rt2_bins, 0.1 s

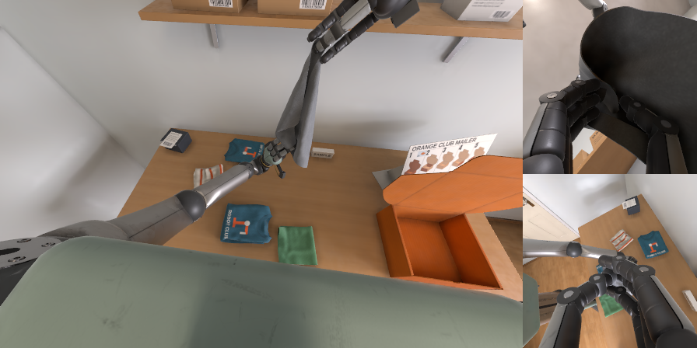R 528 -57 1483, 0 68 -73, 93 -26 -25, 0, tips 0 -2 142, 23 -5 144, 0 10 151, -23 -5 144. L 545 -45 1198, -7 -53 84, 68 -64 -35, 27, tips 0 23 145, 23 -22 147, 0 -21 147, -23 -21 147. Base. Head 7 57. Camera 125 8 1633, 53 7 -84, 13 -99 0

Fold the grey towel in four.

0 128 128 128 128 128 128 255 128 128 128 128 128 128 128 128 128 128 128 128 127 128 129 128 128 128 228 128 125 126 128 130 127 128 130 127 128 130 127 128 128 128 128 128
